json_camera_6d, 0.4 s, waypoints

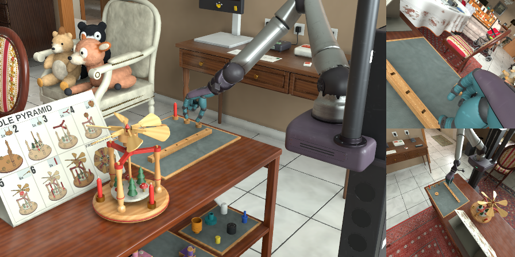R -3 -43 1776, -17 89 42, -93 -29 23, 16, tips 15 25 125, 15 69 126, 7 43 74, -10 41 66, -21 39 59. Base. Camera 790, 1 -92 -40
{"arm": {"position": [-0.003, -0.043, 1.776], "rotation": [-0.328, 0.346, -0.879, -0.929, -0.289, 0.233], "gripper": 0.016, "thumb": [0.015, 0.025, 0.125], "index": [0.015, 0.069, 0.126], "middle": [0.007, 0.043, 0.074], "ring": [-0.010, 0.041, 0.066], "little": [-0.021, 0.039, 0.059]}, "base": [0.000, 0.000, 0.000]}

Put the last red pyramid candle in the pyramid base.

{"arm": {"position": [-0.013, -0.095, 1.905], "rotation": [-0.616, -0.034, -0.787, -0.732, -0.345, 0.587], "gripper": 0.016, "thumb": [0.015, 0.025, 0.125], "index": [0.015, 0.069, 0.126], "middle": [0.006, 0.043, 0.074], "ring": [-0.010, 0.041, 0.066], "little": [-0.021, 0.039, 0.060]}, "base": [0.000, 0.000, 0.000]}
